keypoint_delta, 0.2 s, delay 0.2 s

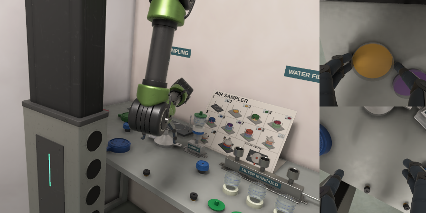R 42 477 1064, 0 100 0, 100 0 -2, 122, tips 0 -70 145, 12 69 147, -12 69 147. L -458 563 1437, 0 100 1, 71 0 70, 86, tips 0 53 146, 12 -50 147, -12 -50 147. Base. Camera 582, 3 30 95, 100 -9 0

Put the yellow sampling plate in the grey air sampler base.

R500500500505500500496500500t500500500i500500500m500500500 L500494501486501486514501514t500490500i500508500m500508500 B500500500
